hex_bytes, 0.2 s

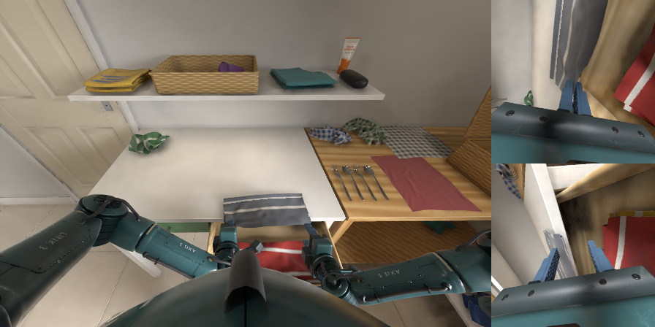R 212 586 269, 0 50 86, 0 86 -50, 54. L -51 572 298, -2 49 87, 1 87 -49, 4. Base. Head 0 43. Camera 1403, 0 68 73, 100 0 0

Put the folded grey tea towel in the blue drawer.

7FF7BB855800800800837800800800800800800FFF800800800800800
